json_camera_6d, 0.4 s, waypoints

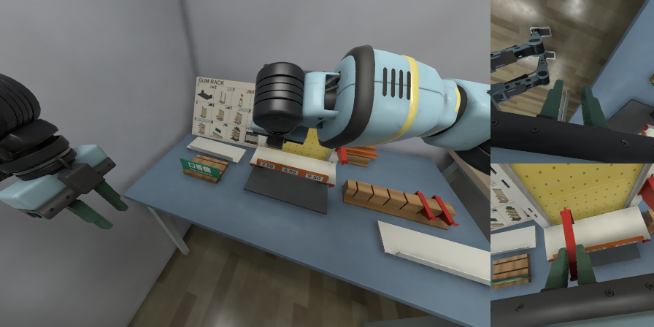R 94 -68 434, 23 10 97, 93 26 -25, 13. L -252 95 308, 21 76 61, 22 -65 73, 28. Base. Head 0 43. Camera 523, 0 -73 -69
{"right": {"position": [0.094, -0.068, 0.434], "rotation": [0.279, -0.960, 0.038, 0.933, 0.261, -0.246], "gripper": 0.013}, "left": {"position": [-0.252, 0.095, 0.308], "rotation": [-0.952, 0.022, 0.305, 0.220, -0.646, 0.731], "gripper": 0.028}, "base": [0.000, 0.000, 0.000], "head": [-0.001, 0.758]}

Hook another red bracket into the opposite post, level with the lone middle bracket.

{"right": {"position": [0.034, -0.079, 0.498], "rotation": [0.262, -0.965, 0.030, 0.936, 0.247, -0.252], "gripper": 0.000}, "left": {"position": [-0.251, 0.095, 0.308], "rotation": [-0.952, 0.023, 0.306, 0.219, -0.646, 0.731], "gripper": 0.028}, "base": [0.001, 0.000, 0.000], "head": [-0.001, 0.759]}
